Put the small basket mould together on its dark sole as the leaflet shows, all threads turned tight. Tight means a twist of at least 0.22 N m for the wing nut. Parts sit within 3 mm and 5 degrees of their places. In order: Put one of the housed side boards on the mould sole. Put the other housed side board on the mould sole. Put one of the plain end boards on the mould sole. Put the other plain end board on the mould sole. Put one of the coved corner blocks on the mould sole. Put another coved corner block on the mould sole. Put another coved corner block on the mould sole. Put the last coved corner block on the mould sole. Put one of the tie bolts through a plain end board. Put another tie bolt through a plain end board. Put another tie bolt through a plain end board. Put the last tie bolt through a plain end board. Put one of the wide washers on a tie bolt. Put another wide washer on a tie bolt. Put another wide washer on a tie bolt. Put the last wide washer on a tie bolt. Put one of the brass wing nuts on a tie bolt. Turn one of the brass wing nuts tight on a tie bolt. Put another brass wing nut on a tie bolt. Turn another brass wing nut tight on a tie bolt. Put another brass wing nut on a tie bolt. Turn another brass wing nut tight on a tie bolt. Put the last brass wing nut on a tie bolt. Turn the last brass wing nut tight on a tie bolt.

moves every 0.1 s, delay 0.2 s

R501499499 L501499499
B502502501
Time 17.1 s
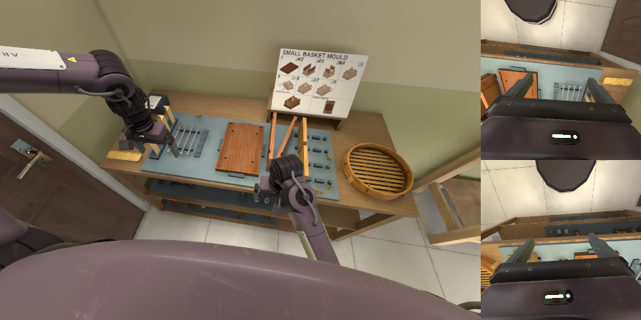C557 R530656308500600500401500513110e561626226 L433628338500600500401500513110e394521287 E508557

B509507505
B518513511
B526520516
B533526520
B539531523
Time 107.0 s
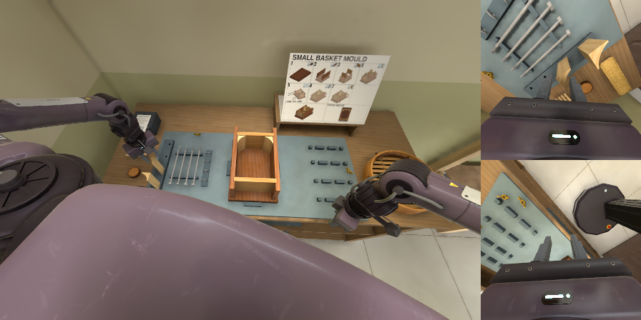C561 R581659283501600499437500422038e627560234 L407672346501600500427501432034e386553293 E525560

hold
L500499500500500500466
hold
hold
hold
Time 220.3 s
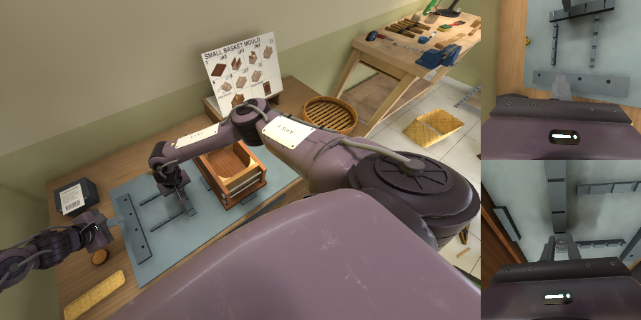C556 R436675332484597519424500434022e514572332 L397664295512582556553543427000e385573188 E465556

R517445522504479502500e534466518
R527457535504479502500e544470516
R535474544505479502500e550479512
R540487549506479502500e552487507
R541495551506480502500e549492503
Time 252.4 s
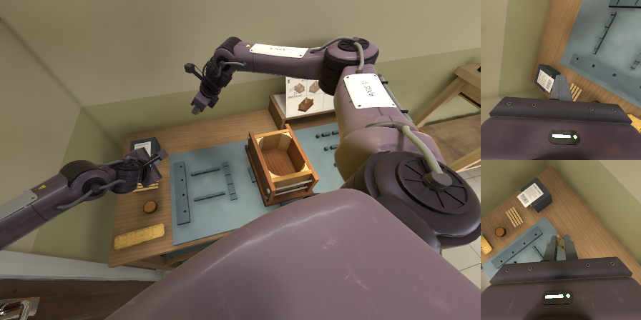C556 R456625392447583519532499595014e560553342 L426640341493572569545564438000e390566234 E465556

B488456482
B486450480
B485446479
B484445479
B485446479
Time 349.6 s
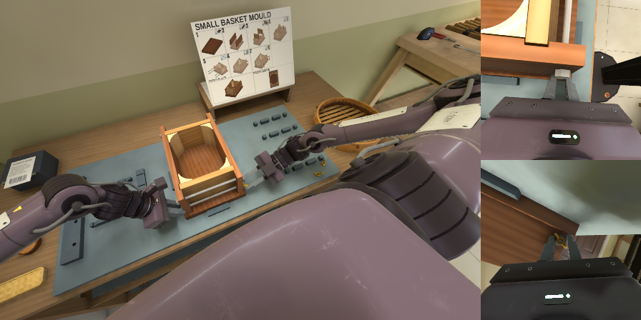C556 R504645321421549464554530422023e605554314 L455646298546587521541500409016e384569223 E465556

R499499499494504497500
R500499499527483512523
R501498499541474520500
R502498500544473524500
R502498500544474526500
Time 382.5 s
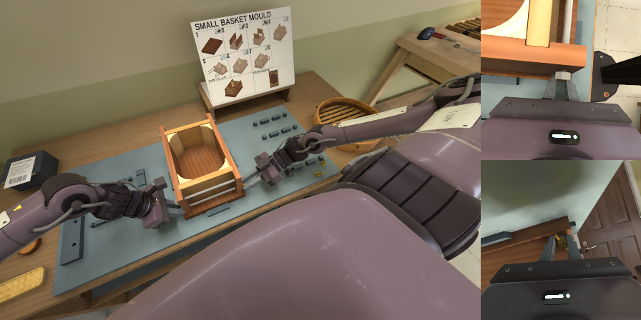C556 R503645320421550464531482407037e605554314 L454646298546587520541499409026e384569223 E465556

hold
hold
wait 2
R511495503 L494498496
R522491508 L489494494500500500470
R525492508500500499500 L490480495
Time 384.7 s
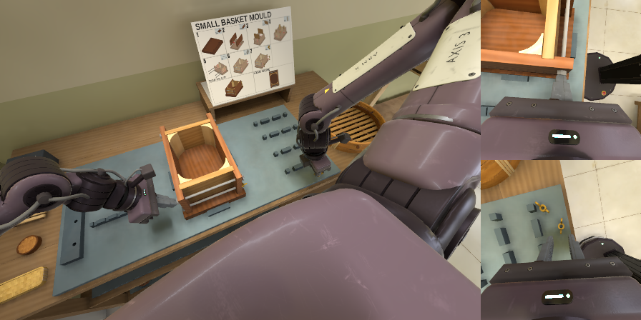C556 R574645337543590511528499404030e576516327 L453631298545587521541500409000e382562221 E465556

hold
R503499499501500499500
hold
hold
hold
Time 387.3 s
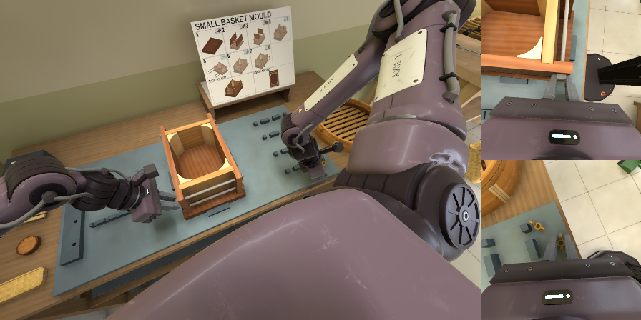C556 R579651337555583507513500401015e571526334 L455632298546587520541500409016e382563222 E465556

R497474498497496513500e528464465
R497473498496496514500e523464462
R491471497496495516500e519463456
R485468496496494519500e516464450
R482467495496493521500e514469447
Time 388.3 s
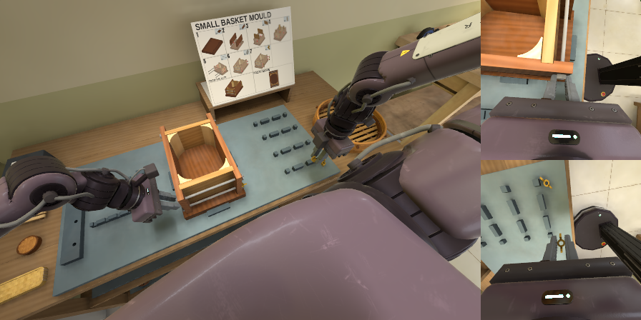C556 R557621333483599499538505408015e597499286 L455632299546587520541500409016e382563223 E465556

R436495485501490534500
R437499484502491534500 L500499500501500500500
R440505484503491534500e513535527
R449509487504493531500e508537535
R461511490504496524500
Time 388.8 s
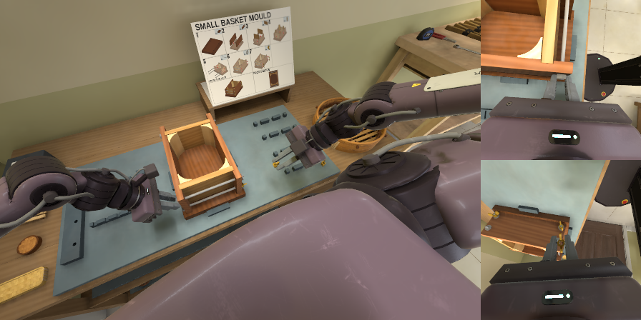C556 R522621324428569491543534416015e610518288 L454632299545587521541500409016e382563223 E465556

R475509494502498515500
R487506496501499506500
R495503498
hold
hold
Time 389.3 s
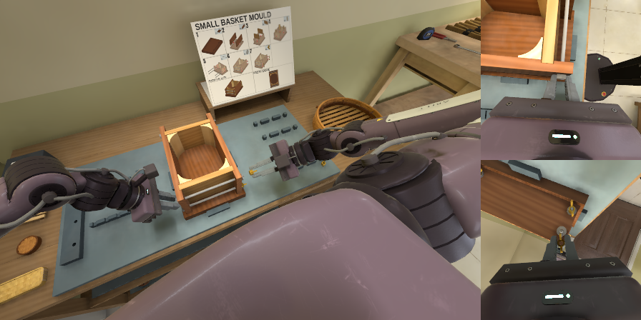C556 R510625321414550489537547420015e611530298 L454632299545587521541500409016e382563222 E465556

hold
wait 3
R496507500
R493513503
R493514504 L500500499
R495511503
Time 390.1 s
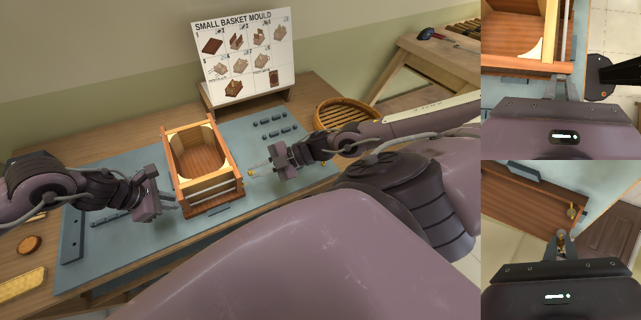C556 R508628322414550489537547420015e610533302 L454632299545587521541500409016e382563223 E465556

R497505500
R497501498
R496499497
R496499497
R495499496
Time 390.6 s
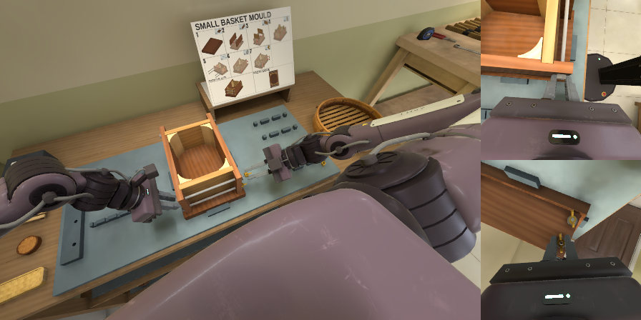C556 R506631323414550489537547420015e610537304 L454632299545587521541500409016e382563222 E465556

R495499496500500501500
R496499497
hold
hold
R498499498
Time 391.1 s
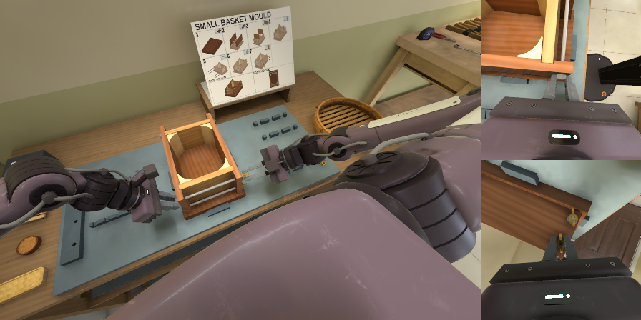C556 R504631322414550489537547420015e610538305 L454632298545587521541500409016e382563222 E465556

R497499497
hold
hold
hold
R498499498500500500531
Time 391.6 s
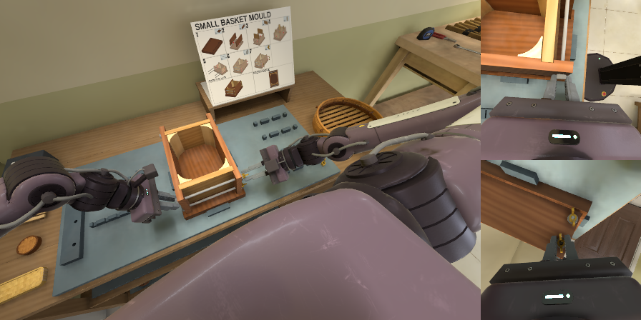C556 R504631322414550490537547420015e610538305 L454632298545587521541500409016e382563222 E465556

hold
hold
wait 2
R500499499
R500498499508493504500
R501498498521480510500
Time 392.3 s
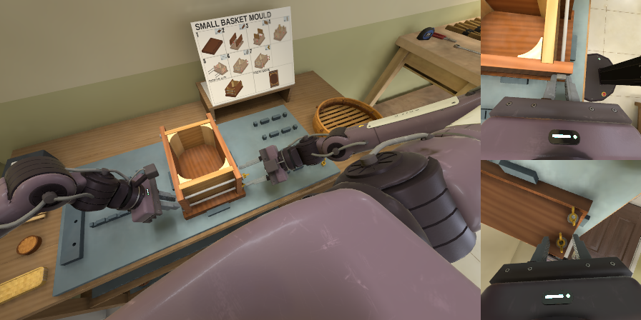C556 R504631322414550489537547419046e610538305 L454632299545587521541500409016e382563222 E465556

R502498498530472516500
R502498498532470519500
R502497498533472521500
R502497498534474524500
R501498498535478523500
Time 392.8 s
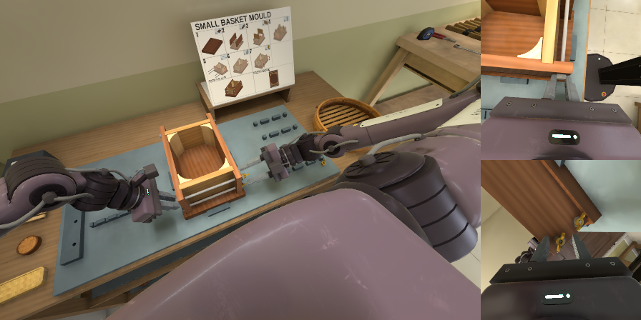C556 R504630321411535471544584468046e608545309 L454632298546587521541500409016e382563222 E465556

R500499499538483520500
R500499499540487518500
R500499498540488518500
R500499498540489518500
R500500499541489518500
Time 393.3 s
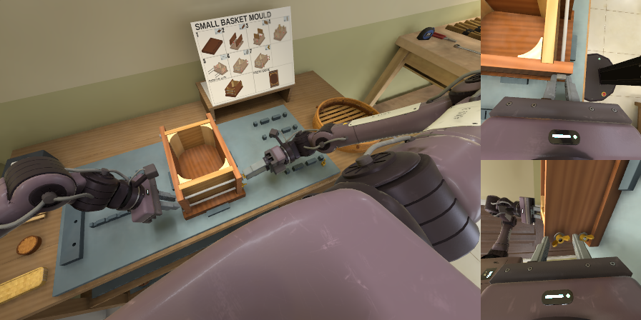C556 R505630321412525460506590543046e606549312 L454632298545587521541500409016e382563222 E465556

R500500499541489517500
R500499499540488517500
R499499499540488518500
R499500499541488518500
R500499498532491514477
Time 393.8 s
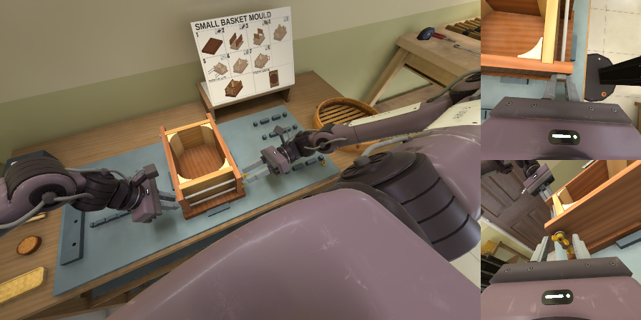C556 R505630321412526460468531590046e606549312 L454632298545587521541500409016e382563222 E465556

R500499498515496507500
hold
hold
hold
hold
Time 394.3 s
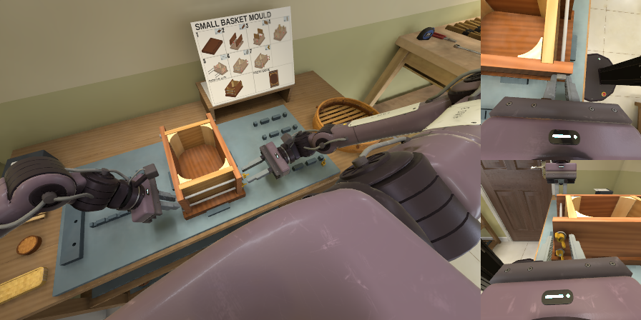C556 R505630321412525460457491590023e606549312 L454632298545587521541500409016e382563222 E465556

R500499499489503495500
R500500499469509486500
R500501499456513480500
R500500499452514479500
R500499498451514478497
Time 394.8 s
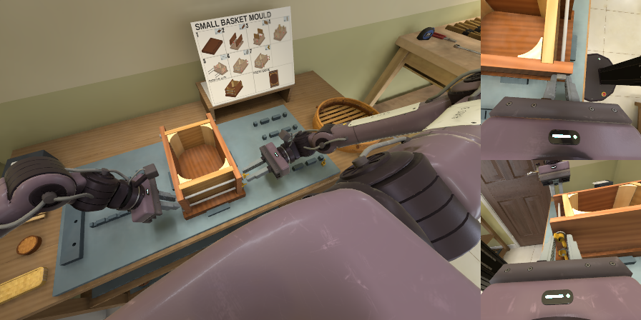C556 R505630321412525460466525591023e606549312 L454632298545587521541500409016e382563222 E465556

R500499498451514478500
R500499499451514478509
R499499499451514479500
R499499499451514479500
R500499499451515478500
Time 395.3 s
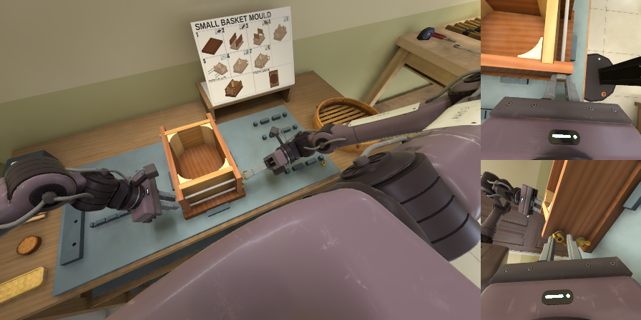C556 R505630321412526460512593534022e606549312 L454632299545587521542500409016e382563222 E465556

R500500500451514477500
R500500499451514478500
R500500499451514478500
R501500499451514478500
R501500499451514478500
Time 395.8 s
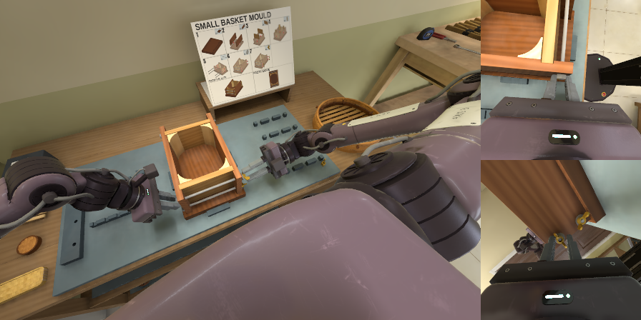C556 R505630321412525460545568443022e606549312 L454632299545587521542500409016e382563222 E465556

R500500499451514478500
R500500498474508488500
R500499498514496505500
R500499498540488517524
R500498499549486522500
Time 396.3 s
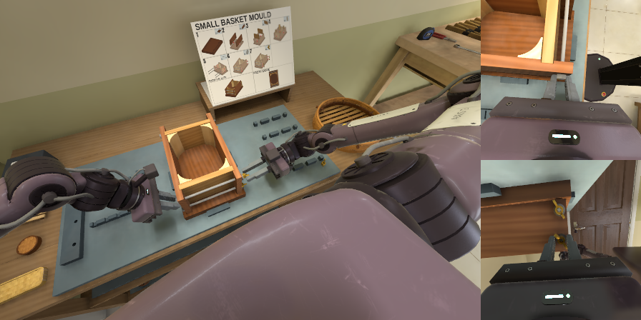C556 R505630321412525460542503409022e606549312 L454632298546587521541500409016e382563222 E465556

R500498499550486522500
R500498498550486522500
R499499498550485522500
R499499499550485522500e501504499 Le500500500
R500499499550486522500
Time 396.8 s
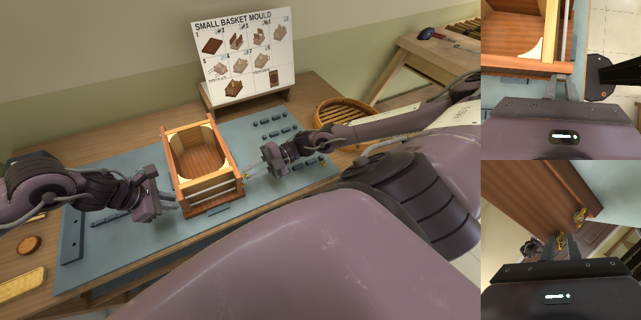C556 R505630321412525460540584465036e606549312 L454632298546587521541500409016e382563222 E465556

R500499499550486522500
R500500498550486522500
R499499499550486522500
R500499499550486522500
R500499499550485522500
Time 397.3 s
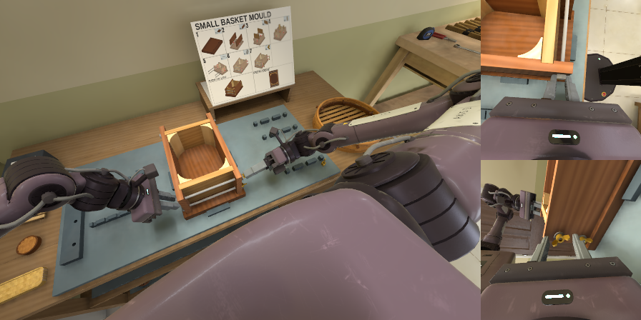C556 R505629321412526460498582558046e606549312 L454631298546587521541500409016e382562222 E465556

R500500498550485522500
R500500498550486522500
R500499499539489517476
R500499499518494508500
hold
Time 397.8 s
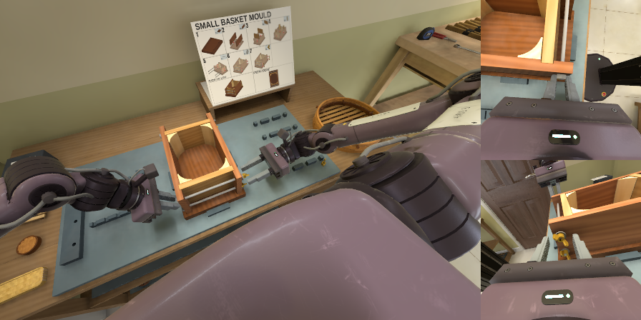C556 R505630321412525461458496591046e606549312 L454631298546587521541500409016e382562222 E465556

R500499498500500500500
hold
hold
R500500499489503495500
R500501499469509486500
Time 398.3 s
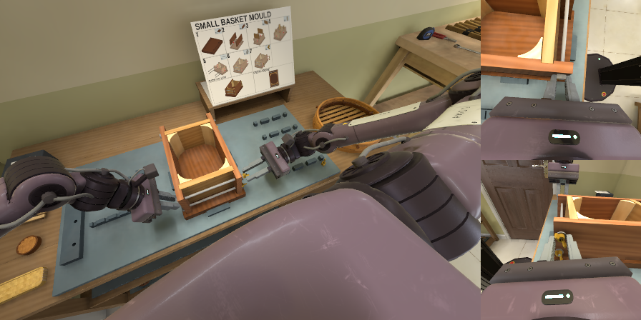C556 R505629321412525460456487589022e606549312 L454631298546587521541500409016e382562222 E465556

R500501499455513480500
R500500499451515478500
R500499498450515478500
R499499498450514478500
R499499499450514478500
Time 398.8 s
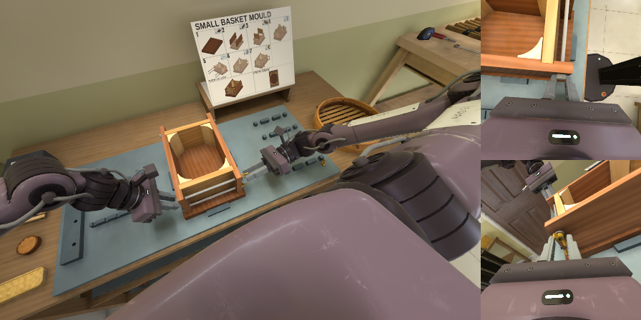C556 R505630321412526460481558580023e606549312 L454631298546587521541500409016e382562222 E465556

R499499499451514478500
R500499499451514478500
R500499499450515478500
R500500499450515478500
R500500499450514478500
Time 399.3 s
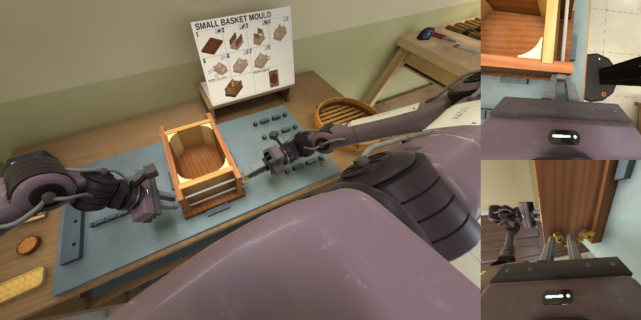C556 R505630321412525460528596498023e606549312 L454631299545587521541500409016e382562222 E465556

R500500499450514477500
R500501500451514477500
R501501499451514478500
R500500498450515478500
R500499498461511482500
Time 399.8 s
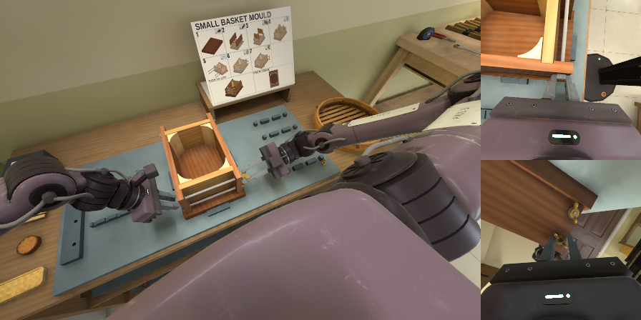C556 R505630321412525460547535419022e606549312 L454631299546587521541500409016e382562222 E465556

R500499498482505491500
R500499499496501498500
hold
hold
R500499499521494509523
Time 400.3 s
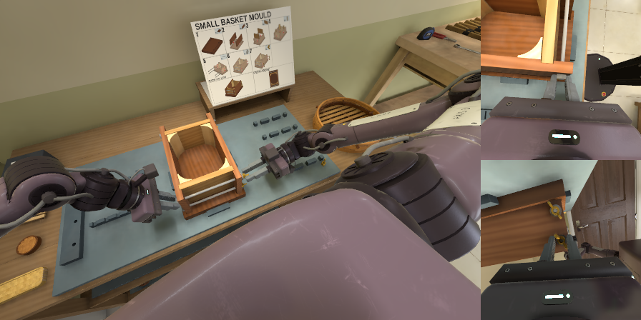C556 R505630321412526460538486408023e606549312 L454631298546587521541500409016e382562222 E465556

R500499499541488518500
R500499499548486521500
R500498498548486521500
R500498498548486521500
R500498499548486521500
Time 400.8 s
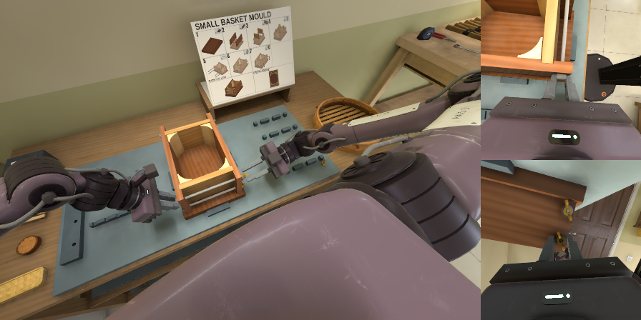C556 R505630321412526460548547426039e606549312 L454631298546587521541500409016e382562222 E465556

R500499499548486521500
R500499499548486521500
R500499499548486522500
R500499499548486522500
R500500498548486521500
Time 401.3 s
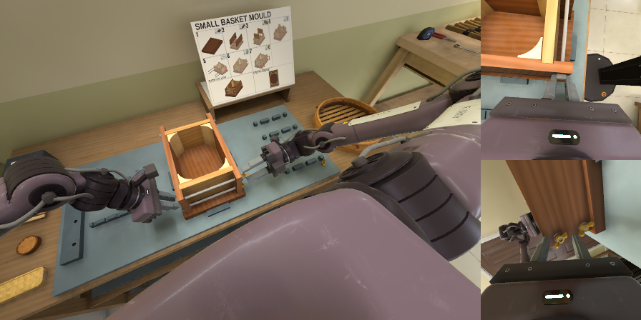C556 R505629321412526460525596508045e606548312 L454631298546587521541500409016e382562222 E465556

R500500498548486521500
R500499498548486521500
R500499499549486522500
R500499499549486522500
R500500499545487520477
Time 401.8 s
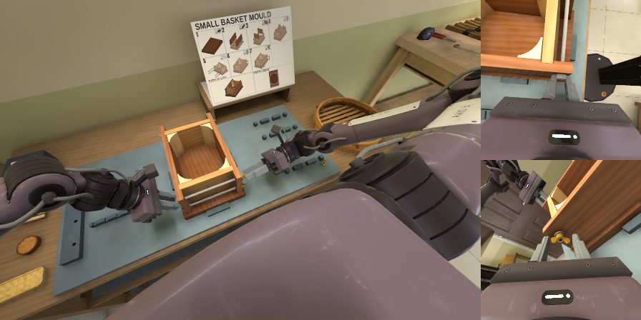C556 R505629321412526460478552583045e606548313 L454631298546587521541500409016e382562222 E465556

R500499499528492512500
R500499498510497504500
hold
hold
hold
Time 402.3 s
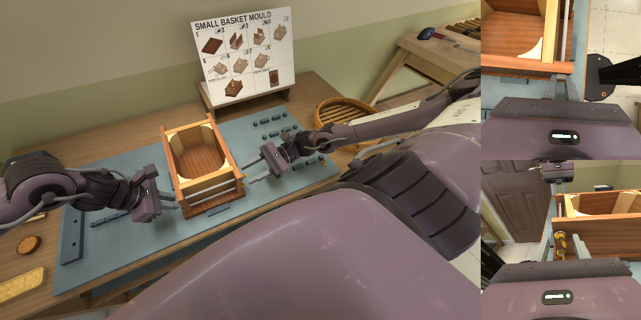C556 R505629321412526460458497591037e606548313 L454631298546587521541500409016e382562222 E465556

R500500499496501498500
R500500499480506491500
R500500499462511483500
R500500499454513480500
R499500499452514479500
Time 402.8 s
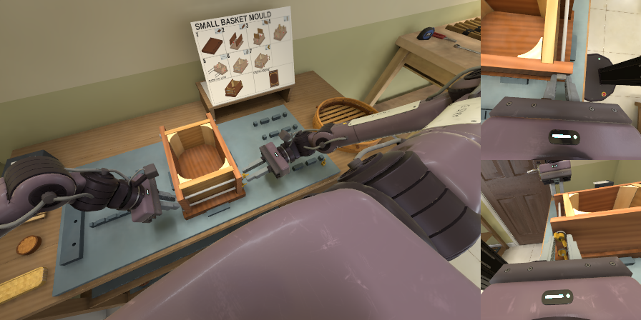C556 R505630321412526460465520591023e606548313 L454631298546587521541500409016e382562222 E465556

R499499498452514478500
R500499498452514478500
R500499499452514479500
R500499499452514479500
R500499499452515478500
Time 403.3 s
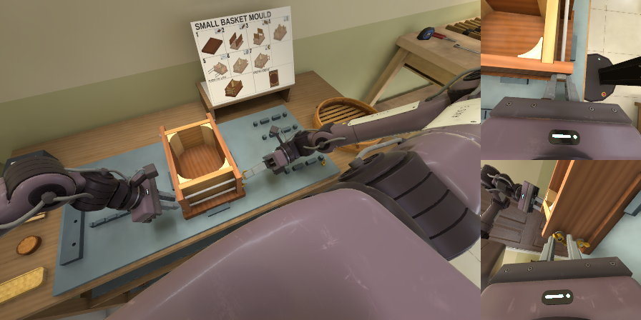C556 R505630321412526460509591540023e606549313 L454631298546587521541500409016e382562222 E465556

R499500499452514478500
R499500499452514478500
R500500499452514478500
R500500499453514478500
R500501499452514478500
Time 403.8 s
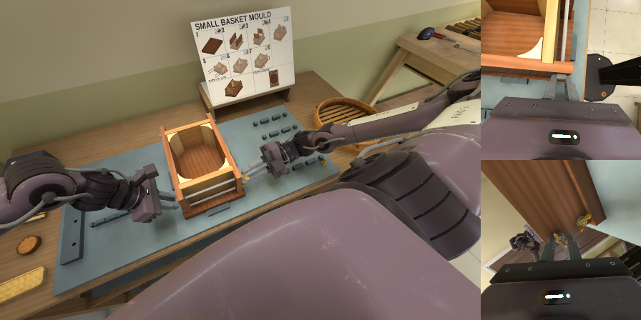C556 R504630321412526460545574449023e606549313 L454631299545587521542500409016e382562222 E465556

R501500499452514478500
R501500499459512481500
R500499498493502497500
R500499498530492514523
R500498498547487521500
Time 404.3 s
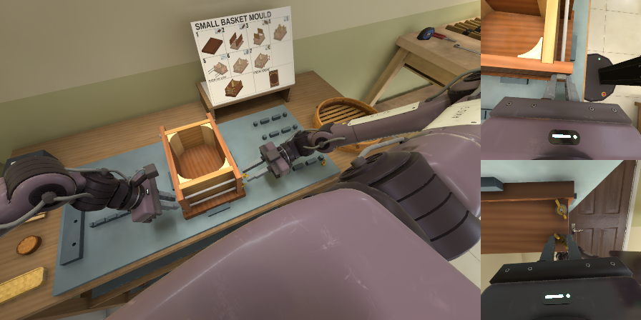C556 R505630321412526460541497409023e606549312 L455631298546587521541500409016e382562222 E465556

R500498499550485522500
R499498499550485522500
R499499499550486522500
R500499498550486522500
R500499498550485522500
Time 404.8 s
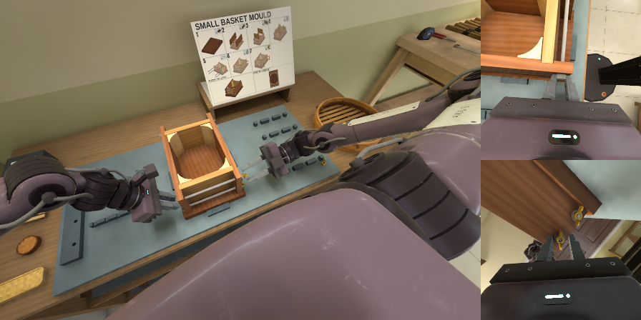C556 R505630321412526460543579457045e606548313 L454631298546587521541500409016e382562222 E465556

R500499499550485522500
R500499499550486522500
R500499499550486522500
R500499499550485522500
R500500498549485522500e502505499
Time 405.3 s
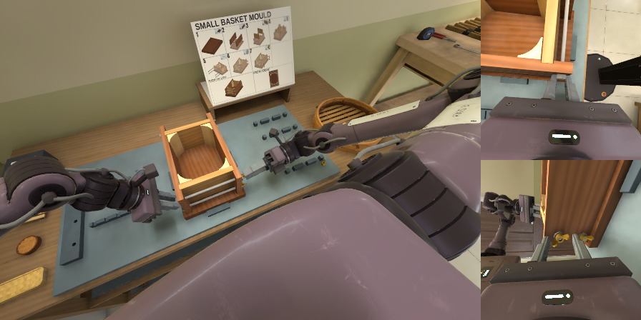C556 R505629321412526460503586550046e606548313 L454631298546587521541500409016e382562222 E465556

R500499498549485522500
R499499499550485522500
R500500498546487520477
R500499499529492513500
hold
